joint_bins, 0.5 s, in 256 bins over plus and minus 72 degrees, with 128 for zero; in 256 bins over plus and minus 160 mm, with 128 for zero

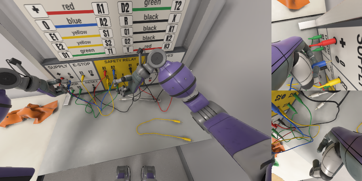R joints 62 18 -41 103 85 -90 131, 393 98 1044, -36 93 -8, 5 -7 -100, 11, tips 17 28 106, 17 65 108, 7 44 74, -10 40 66. L joints 17 59 12 109 73 -77 134, 470 355 990, 61 -69 -40, 7 -45 89, 0, tips 17 -36 106, 18 -57 108, 6 -45 62, -10 -44 56. Torso joints 479. Base. Head 0 52. Camera 137 0 1362, 62 0 -79, 0 -100 0

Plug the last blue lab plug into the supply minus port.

128 128 128 128 128 128 128 31 128 128 128 128 128 128 128 128 128 128 128 128 143 130 116 118 135 121 121 0 128 127 127 129 129 128 128 128 128 128 128 128 128 128 128 128 128 128
